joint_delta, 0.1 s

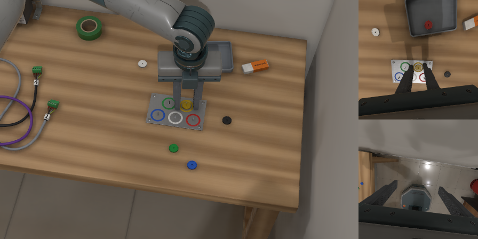R joints 113 4 -92 69 -69 98 -114, 634 53 295, 0 0 -100, 0 -100 0, 128. L joints 109 87 -119 103 89 -80 116, 455 607 15, 0 0 -100, 98 17 0, 30. Torso joints 619. Camera 516 -110 1152, -5 51 -86, 99 15 3

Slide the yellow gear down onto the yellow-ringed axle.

R500500500501500500500500 L517506522496509462490503
